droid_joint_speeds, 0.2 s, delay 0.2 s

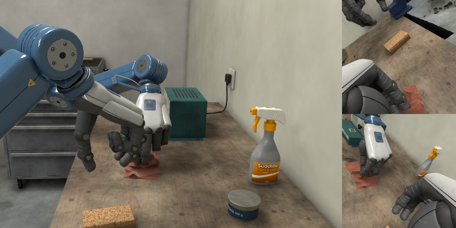R joints 30 36 -18 120 58 -92 8, 650 -197 158, -9 11 -99, 81 59 -1, 51, tips 22 30 176, 34 103 178, 9 102 178, -14 57 93, -30 55 85. L joints 41 23 -37 92 69 -88 -43, 708 74 36, -3 4 -100, -8 100 4, 0, tips 21 -54 177, 34 -74 178, 9 -74 178, -14 -61 80, -31 -59 72. Torso joints 466. Camera 762 -856 469, 3 95 -30, 100 -2 4

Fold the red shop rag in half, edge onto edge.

[0.00, 0.00, 0.00, 0.00, 0.00, 0.00, 0.00, 0.63, 0.000, 0.000, 0.000, 0.000, 0.000, 0.000, 0.000, 0.000, 0.000, 0.000, 0.000, 0.000, 0.000, 0.000, 0.000, 0.01, 0.00, -0.01, -0.01, 0.00, -0.02, 0.00, 1.00, 0.000, 0.000, 0.000, 0.000, 0.000, 0.000, 0.000, 0.000, 0.000, 0.000, 0.000, 0.000, 0.000, 0.000, 0.000, 0.000]
